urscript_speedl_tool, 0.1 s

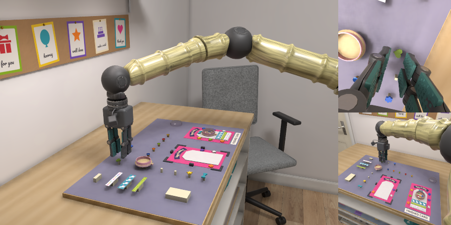R -162 435 934, 0 100 0, -93 0 36, 25. Camera 498, 0 31 95, 100 1 0

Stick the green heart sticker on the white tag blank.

speedl(in_tool([0.008, 0.002, 0.038, 0.00, 0.00, 0.00]), a=5)
rq_move(197)
